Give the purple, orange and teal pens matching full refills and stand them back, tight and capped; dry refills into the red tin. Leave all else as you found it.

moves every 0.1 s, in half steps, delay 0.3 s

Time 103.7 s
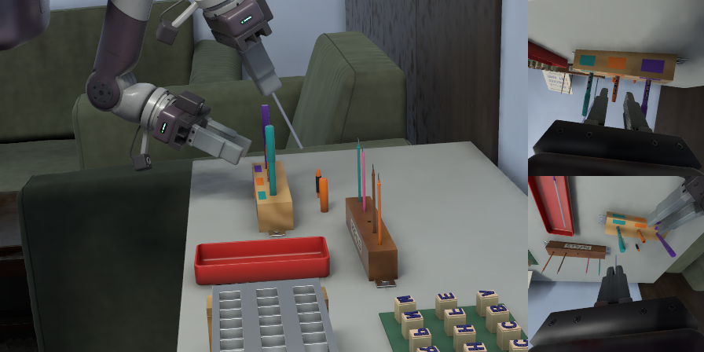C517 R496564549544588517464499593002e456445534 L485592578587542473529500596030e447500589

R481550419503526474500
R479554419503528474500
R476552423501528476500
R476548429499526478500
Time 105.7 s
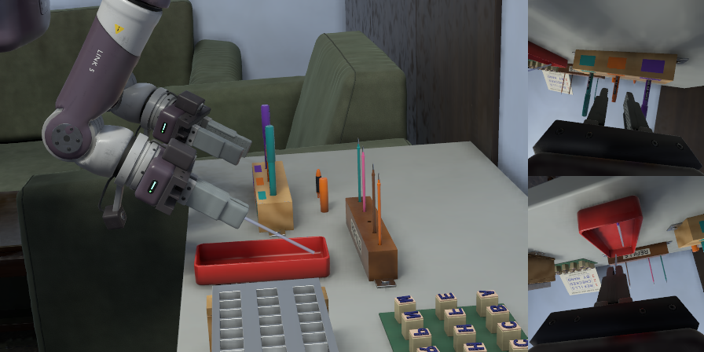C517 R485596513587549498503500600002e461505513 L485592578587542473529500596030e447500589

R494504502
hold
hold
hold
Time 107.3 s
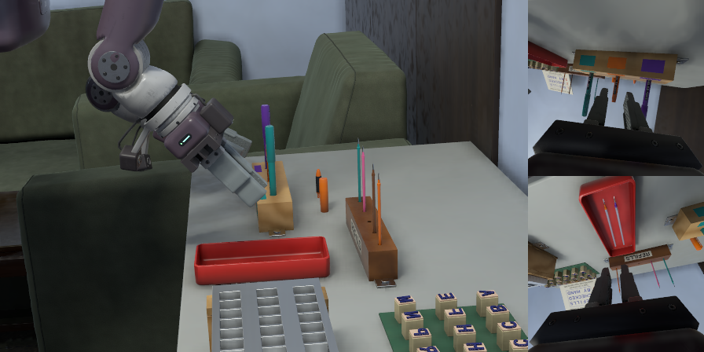C517 R494584512561579498504500600019e466470513 L485592578587542473529500596030e447500589

R556472495498492532500
R562482494496488530500
R565488492494484530500
R562492494494482530500
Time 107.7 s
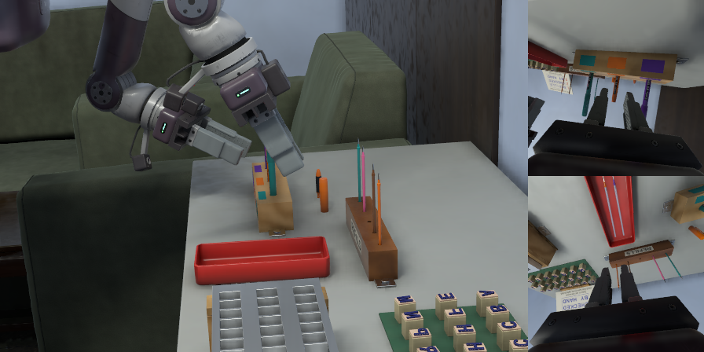C517 R506577511539592499501501600019e467456513 L485591578587542473529500596030e447500589

R560494495496482528500
R554498495498480528500
R540504494499480526500
R526508497499482520500
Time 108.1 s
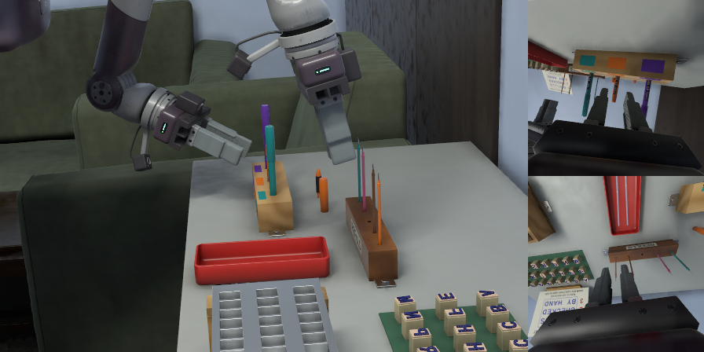C517 R520575510518598499487503599019e474459512 L485592578587542473529500596030e447500589

R510508499501486512500
R500508500502490508500
R496504502
hold
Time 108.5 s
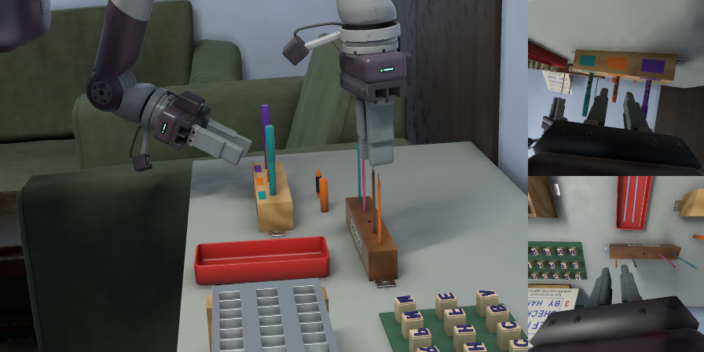C517 R527577509502600500473500596019e480467511 L485592578587542473529500596030e447500589

hold
Re508494500 Le500500498
hold
hold
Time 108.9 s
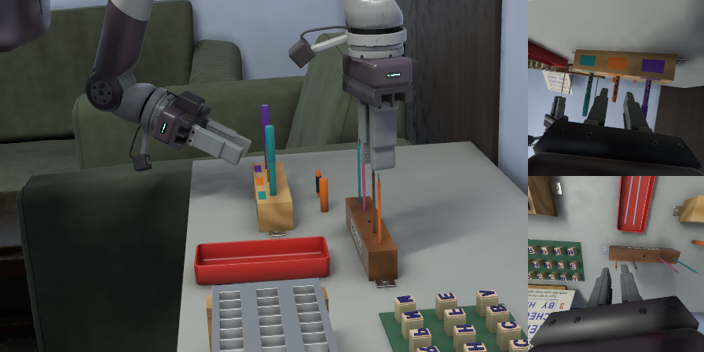C517 R527578509500600501471499596019e481468511 L485592578587542473529500596030e447500589

hold
hold
hold
hold
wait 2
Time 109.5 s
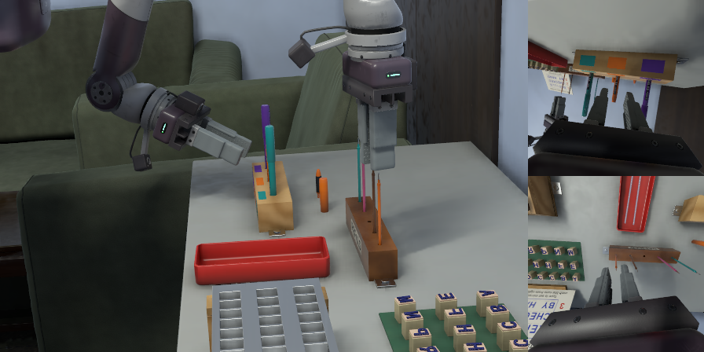C517 R527578509500600500471500596019e482467511 L485592578587542473529500596030e447500589

R498500502
R498506502
R500516502
R500524502
R498528502
R498528502
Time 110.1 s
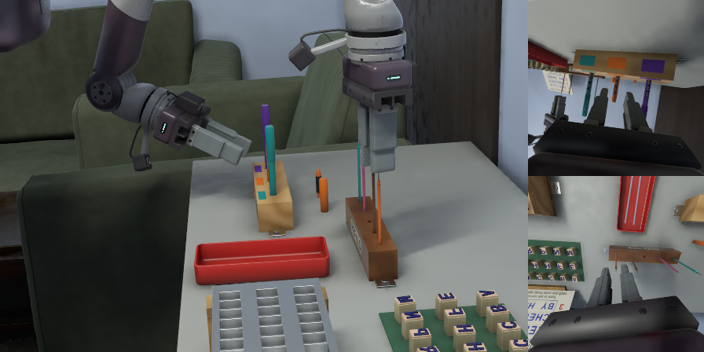C517 R527580509500600501471500596019e482469511 L485591578587542473529500596030e447500589

R500520502
R498512502
R498504502
R496500502498500500500
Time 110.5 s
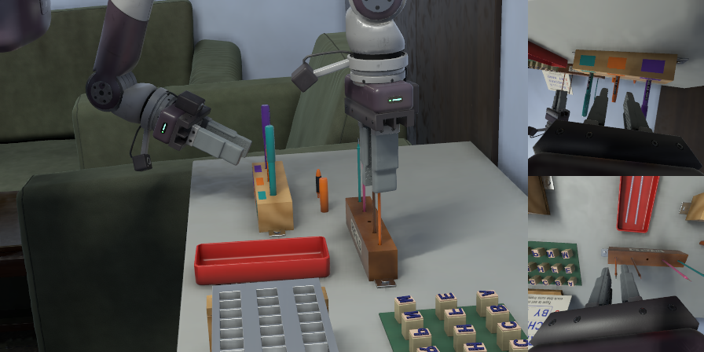C517 R528586509500600501471499596019e484474511 L485592578587542473529500596030e447500589

hold
R498496502500500500480
hold
R498498500
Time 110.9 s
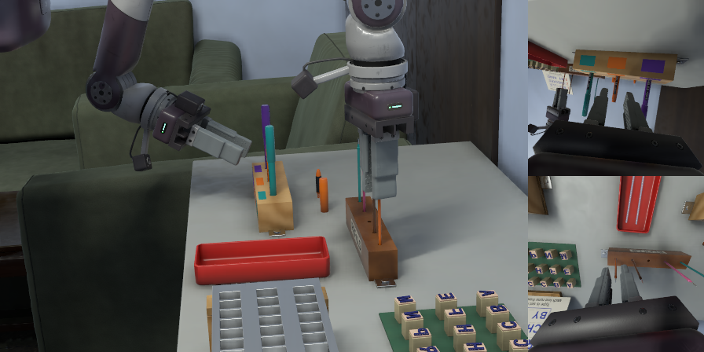C517 R528587509500600500471500596019e484475511 L485592578587542473529500596030e447500589

hold
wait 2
R498490502
R498480502
R498466502
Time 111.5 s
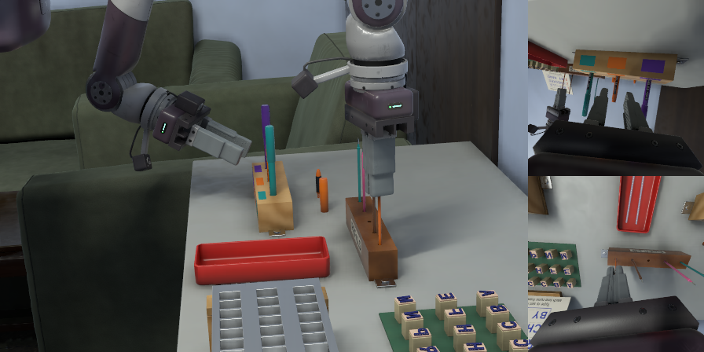C517 R528587509500600500471500596002e484475511 L485592578587542473529500596030e447500589

R498452502500498500500
R496440502
R496430504500496500500
R493430514500492500500
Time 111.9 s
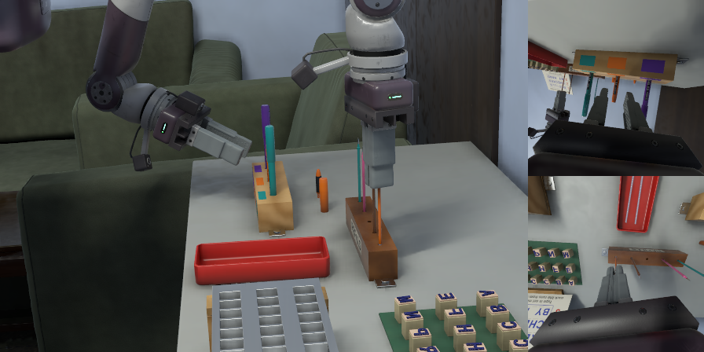C517 R528582509500600500471500596002e482469511 L485592578587542473529500596030e447500589

R488436527500488502500
R481454551500486502500
R474472573500484500500
R469484586500482500500
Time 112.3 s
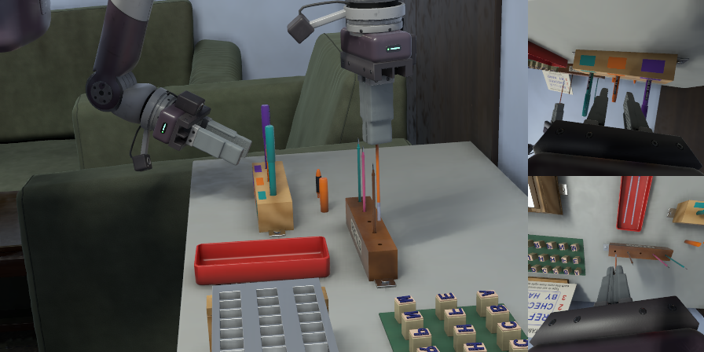C517 R527568511500600500466500594002e478458513 L485592577587542473529500596030e447500589

R467488592500482500500
R467490594500482500500
R467492592502480502500
R467492590502480502500
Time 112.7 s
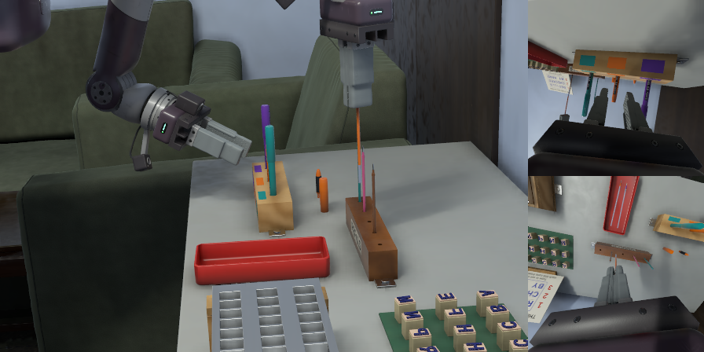C517 R521562527500600499455501589002e474452524 L485592578587542473529500596030e447500589

R467492592502482500500
R467492594502482500500
R467490592502482500500
R467490586502482500500
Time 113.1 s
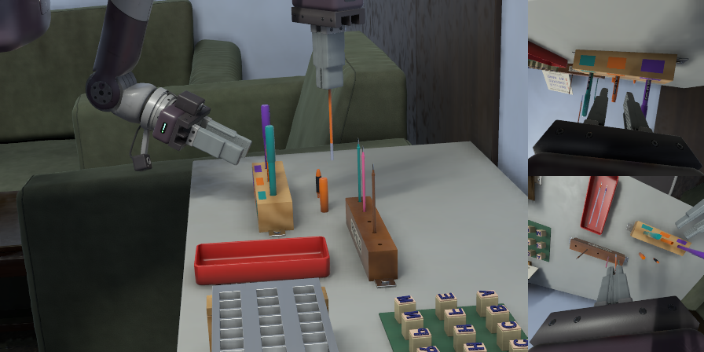C517 R514560548500600499442500582002e469450536 L485592578587542473529500596030e447500589

R463492578500480500500
R455496560500480500500
R448500539502482500500
R451504521502484500500
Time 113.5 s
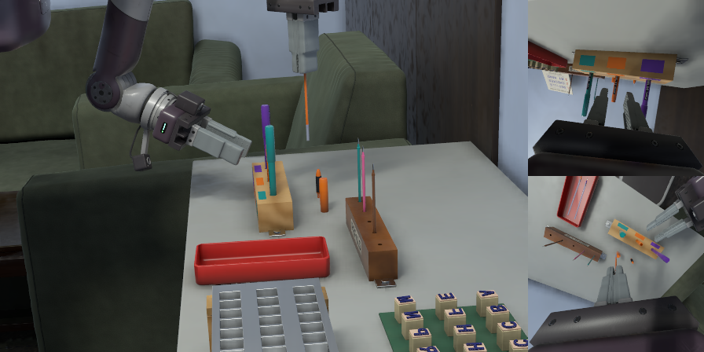C517 R508559565500600500433500574002e466449544 L485592578587542473529500596030e447500589

R459506510500486500500
R474508505500490500500
R488508501
hold
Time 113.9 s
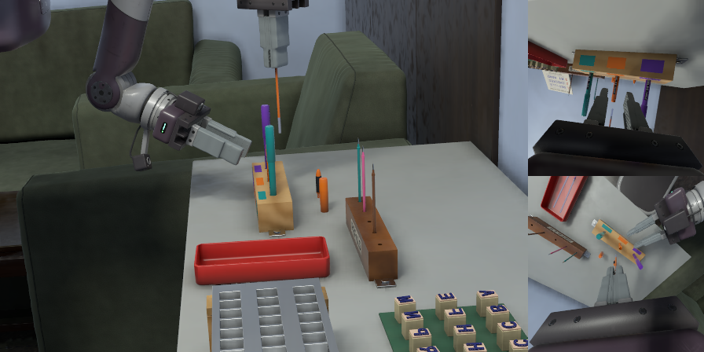C517 R496559575500600500422501562002e459447551 L485591578587542473529500596030e447500589

L498498500
hold
hold
hold
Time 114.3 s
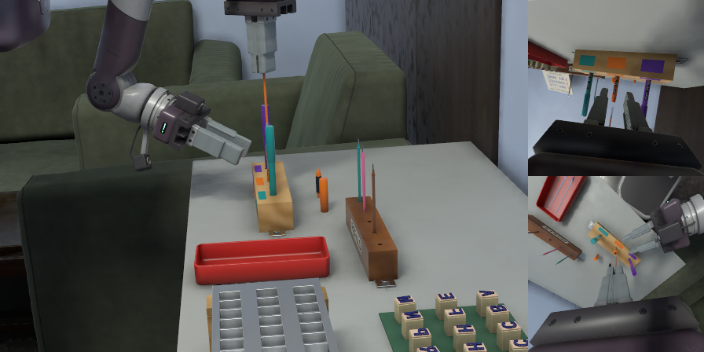C517 R494561576500600500420500560002e459447551 L485592578587542473529500596030e447500589

hold
hold
R500500498
hold
R498498500
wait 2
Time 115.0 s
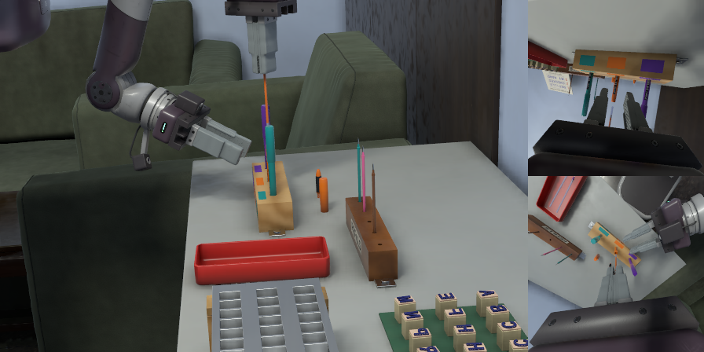C517 R494561575500600500420500560002e459448551 L485591578587542473529500596030e447500589

R498500500
R498502500
R498506500
R498508500
R496510500
R496510500
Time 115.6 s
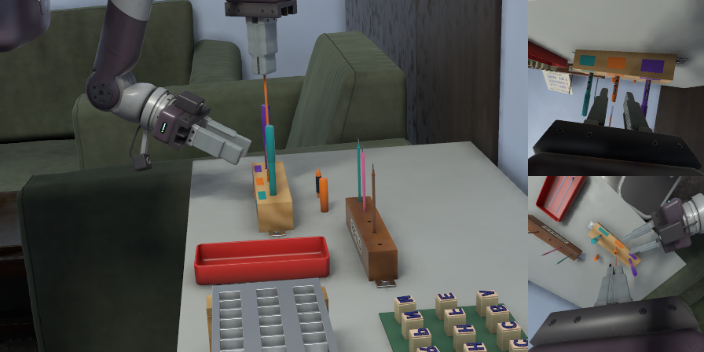C517 R494562575500600500420500560002e460448551 L485591578587542473529500596030e447500589

R498506500
R498502500
R498500498
R498500498
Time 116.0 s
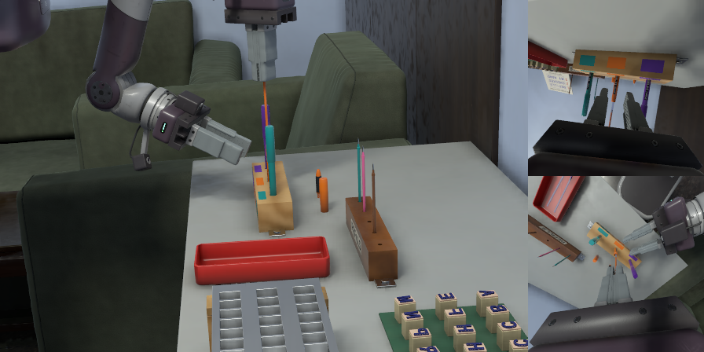C517 R494564575500600500420500560002e460450552 L485591578587542473529500596030e447500589

hold
hold
R498508500
R498522500
R498542500
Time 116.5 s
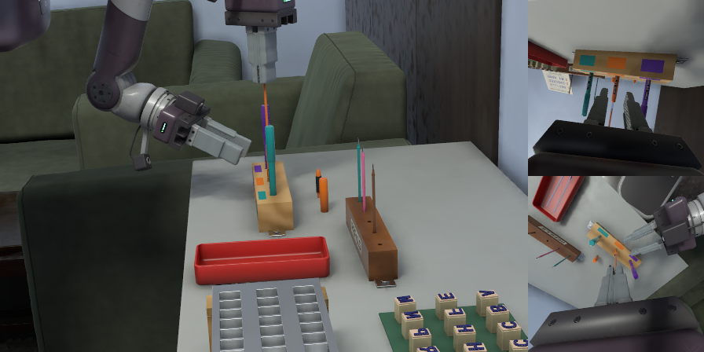C517 R494564575500600500420500560002e460450552 L485591578587542473529500596030e447500589

R498558500
R498562500
R498558500
R498544500
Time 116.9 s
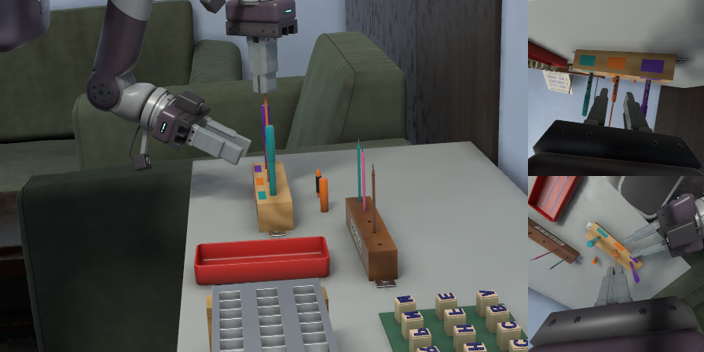C517 R494572575500600499420500560002e464457554 L485591578587542473529500596030e447500589

R498528500
R498516500
R498506500
hold
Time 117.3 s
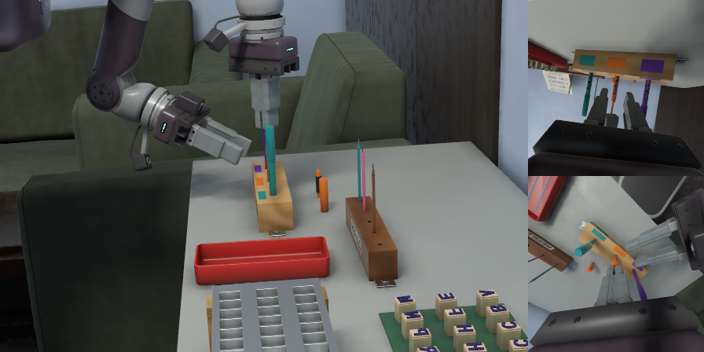C517 R494583575500600499420500560002e466465556 L485591578587542473529500596030e447500589

hold
R498498500
hold
hold
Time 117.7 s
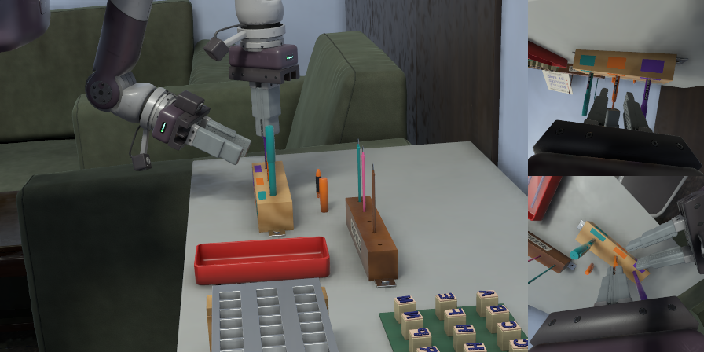C517 R494585575500600500420501560002e466466556 L485591578587542473529500596030e447500589

hold
R498498500500500500525
hold
hold
hold
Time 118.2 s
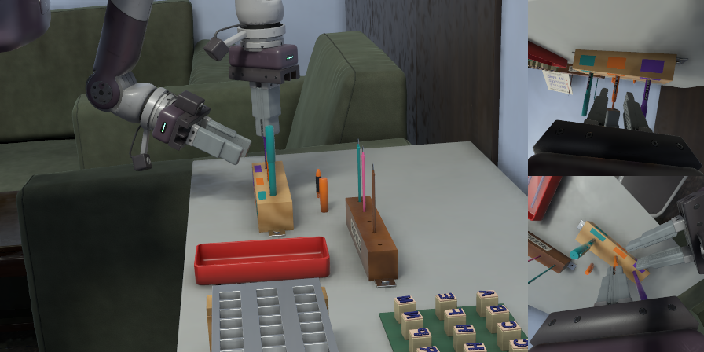C517 R494585575500600500420501560004e466466556 L485591578587542473529500596030e447500589

R498496500
R498488498
R500474500500498500500 L500500500
R504458502 L504504498
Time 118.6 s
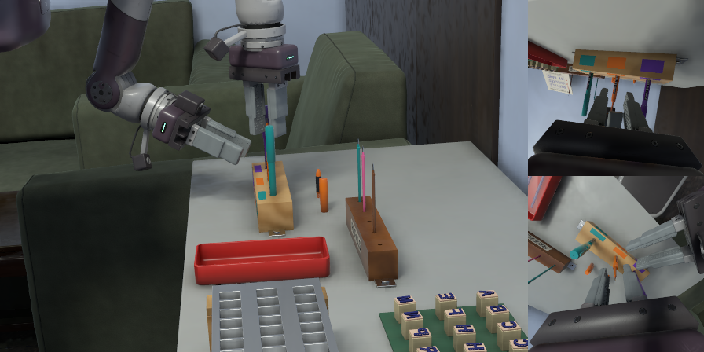C517 R494584575500600500420500560027e466465556 L485591578587542473529500596030e447500589

R516454507500496500500 L508510494
R533466516 L518518493
R547490523500496500500 L527520491
R553524523500496500500 L531520492
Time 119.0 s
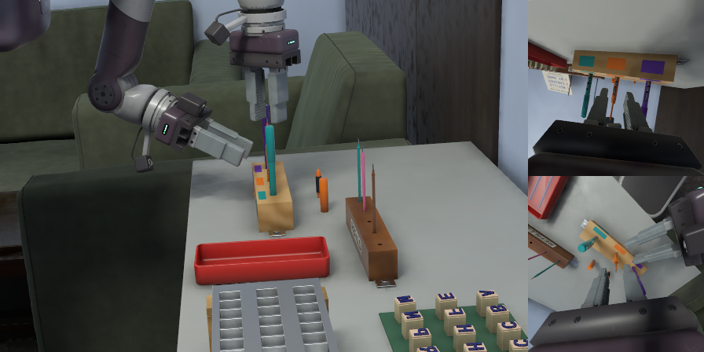C517 R496577576500600500419500559027e465460555 L486593577587542473529500596030e448501588

R549552521500496500500 L531512490
R541572518500494500500 L529504490
R529578514 L523500491
R519574511502496498500 L514498493
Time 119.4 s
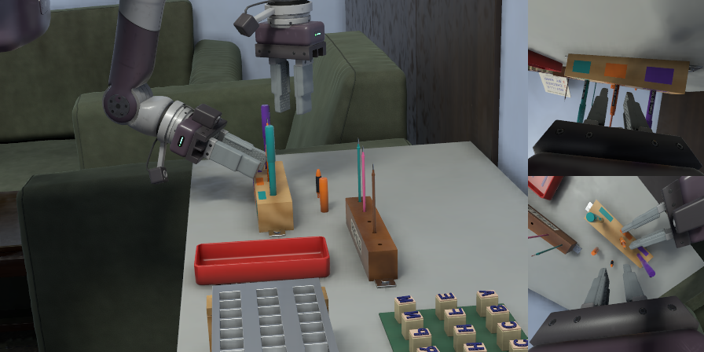C517 R507581581499600499417500556027e470470557 L494597575587542473529500596030e449505588

R514560507502496498500 L508496496
R506540504 L502498498
R500522502
R500508500500498498500
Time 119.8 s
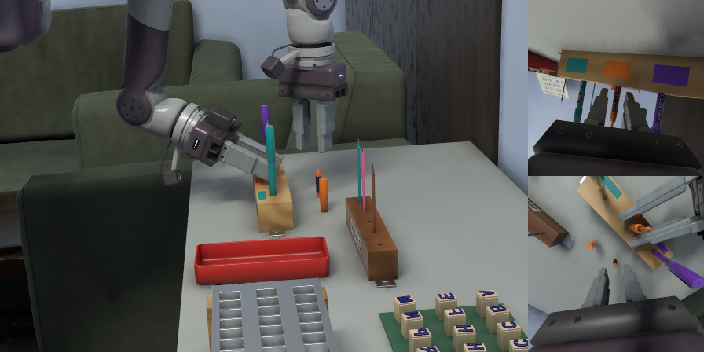C517 R512597584499600499415499553027e474488558 L498597574587542473529500596030e449504588

hold
R498498500
L498498500500500500470
hold
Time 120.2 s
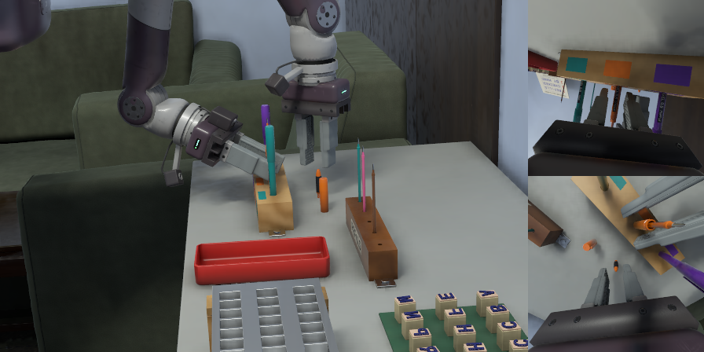C517 R513600584499600499415500552027e474491558 L498597574587542473529500596030e449505588

hold
hold
hold
hold
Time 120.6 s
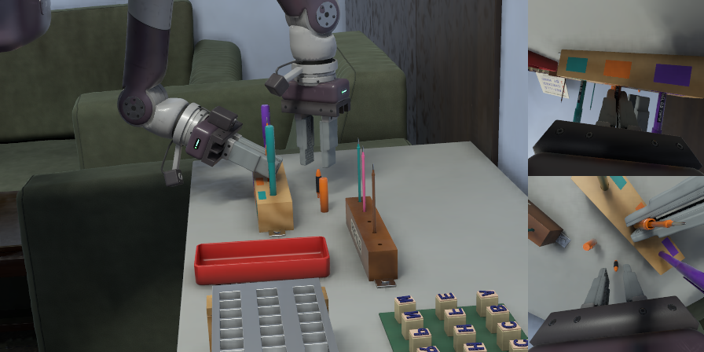C517 R512600584500600500415500552027e474491558 L498597574587542473529500596009e449504588

R498502500
R498508500
R498518500
R500526500
R498532500
R498532500502500498500
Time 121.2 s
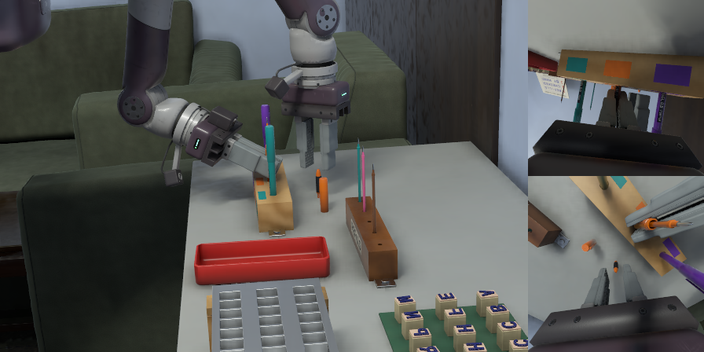C517 R513602584500600500415500552027e474493558 L498597574587542473529500596009e449504588

R498522500
R498514500
hold
R498500500
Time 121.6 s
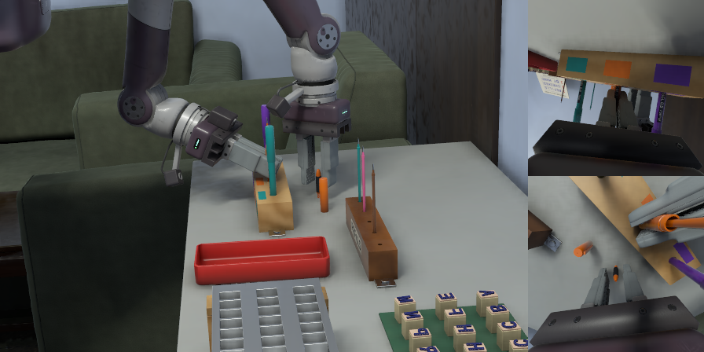C517 R513609584500600500415500552027e474499558 L498597574587542473529500596009e449504588

R498498498500500500472
hold
R498498500
hold
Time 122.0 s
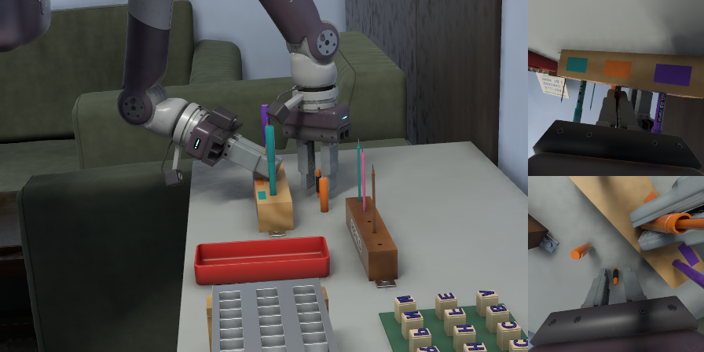C517 R513610584500600500415500552026e474501558 L498597574587542473529500596009e449504588

hold
hold
R498484500
R498468500500502500500
R496444500
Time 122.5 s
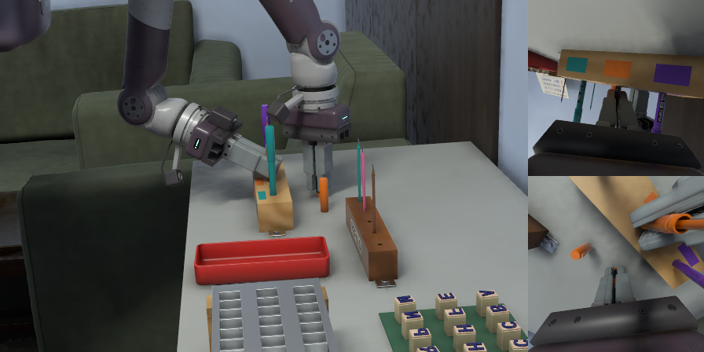C517 R513610584500600500415500552008e474501558 L498597574587542473529500596009e449504588

R492426498500502500500
R486410493500504500500
R479404489498504502500
R473400488498504502500
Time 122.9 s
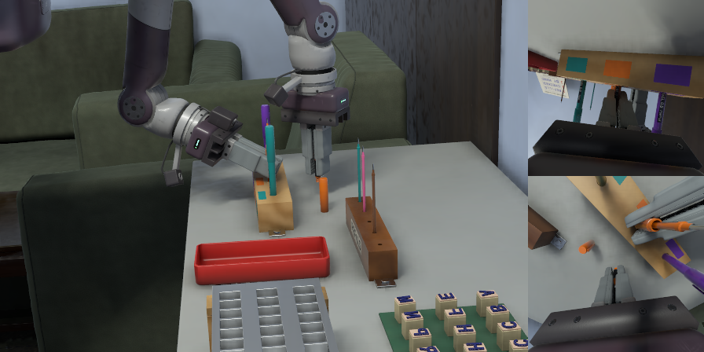C517 R512601584501600501415500553008e474494558 L498597574587542473529500596009e449504588

R467404486498506502500
R455420479500506502500
R445442475500504502500
R443474473498504502500
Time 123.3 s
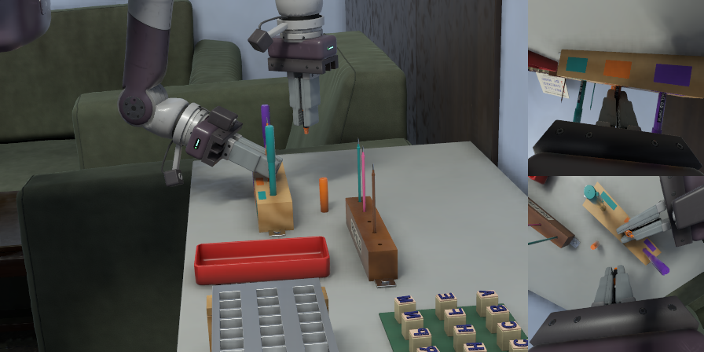C517 R507578581501600500418501557008e469467556 L498597574587542473529500596009e449504588

R449498475498504502500
R467508486
R486508495
hold
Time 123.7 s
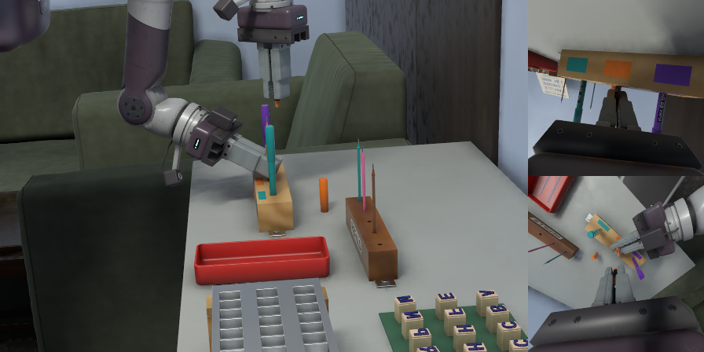C517 R495571576500600500419500559008e463456553 L498597574587542473529500596009e449505588

R498500500500502500500
hold
hold
hold
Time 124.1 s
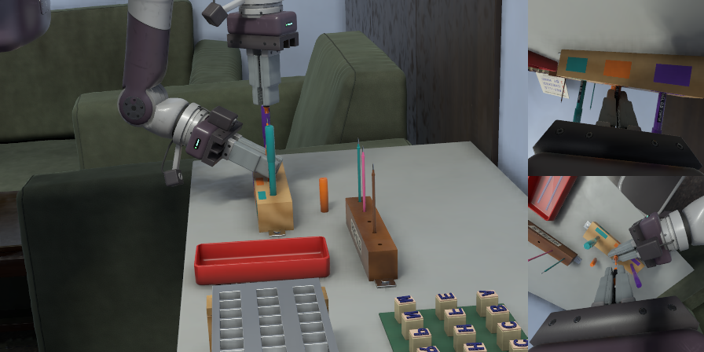C517 R494573575500600500420500560008e463456554 L498597574587542473529500596009e449504588

R498500500
R498502500
R498504500
R498508498
R498512498
R498516500
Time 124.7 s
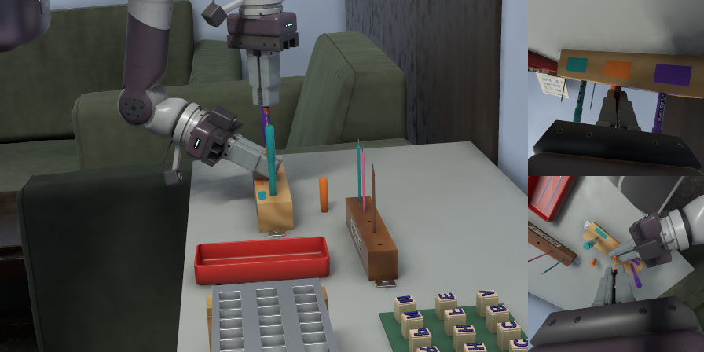C517 R494573575500600500420500560008e463457554 L498597574587542473529500596009e449504588

R498516500
R498512500
R498506500
R498502500
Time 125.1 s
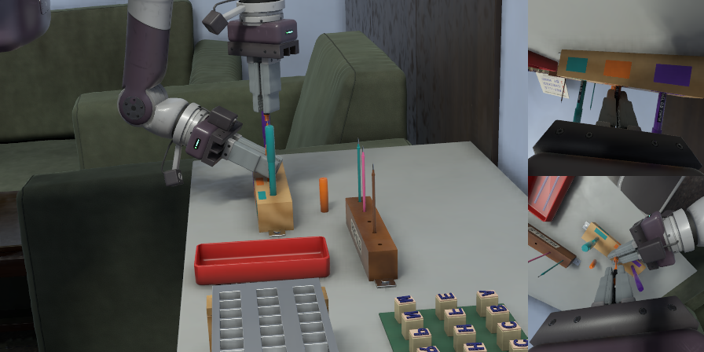C517 R494577575500600500420500560008e464460554 L498597574587542473529500596009e449504588

hold
hold
R498504500
R498510500
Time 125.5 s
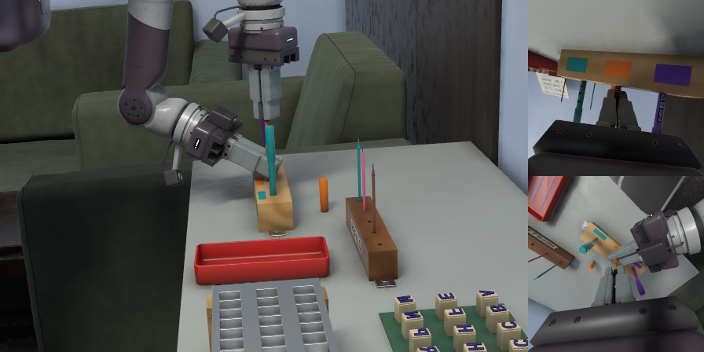C517 R494578575500600500420500560008e465460555 L498597574587542473529500596009e449504588

R498518500
R498524500
R498524500
R498518500
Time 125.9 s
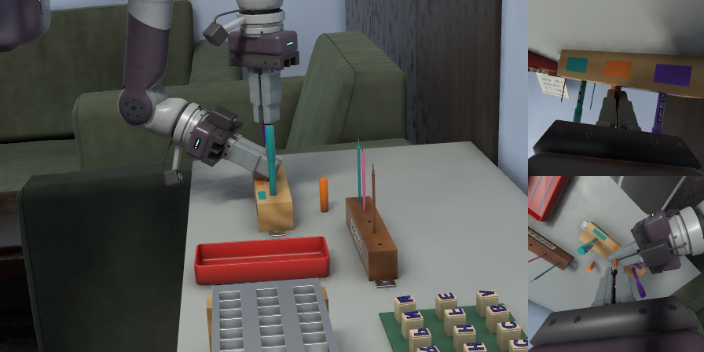C517 R494581575500600500420500560008e465463555 L498597574587542473529500596009e449504588

R498510500
R498504500500500500510
R498500500500500500507
hold
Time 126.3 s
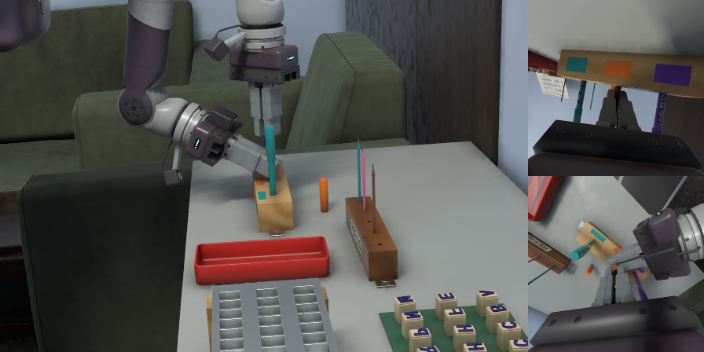C517 R494585575500600500420500560008e466466556 L498597574587542473529500596009e449504588

R498502500
R498504500500500500485
R498502500500506500500
R498502500500518500500
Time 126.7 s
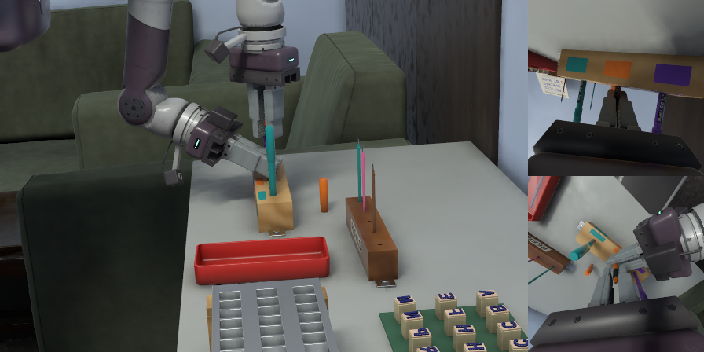C517 R494586575500600500420500560015e467467556 L498597574587542473529500596009e449504588

R498502500500550500500
R498502500500582500500
R498502500500600498500
R498502500500602498500
